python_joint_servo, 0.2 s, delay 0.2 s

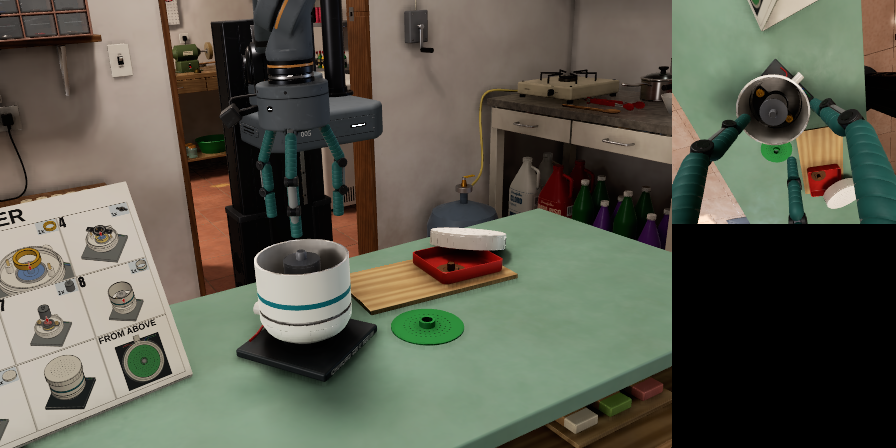R joints 38 -19 36 87 -19 67 -154, 572 -231 201, 0 0 -100, -89 -45 0, 103. Torso joints 861. Camera 1381 -588 499, -84 43 -33, 47 88 -6
arm.servo_j([0.667, -0.336, 0.621, 1.518, -0.325, 1.178, -2.694])
arm.gripper.move(0.103)
torso.move(0.861)

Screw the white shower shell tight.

arm.servo_j([0.664, -0.320, 0.708, 1.441, -0.324, 1.161, -2.748])
arm.gripper.move(0.122)
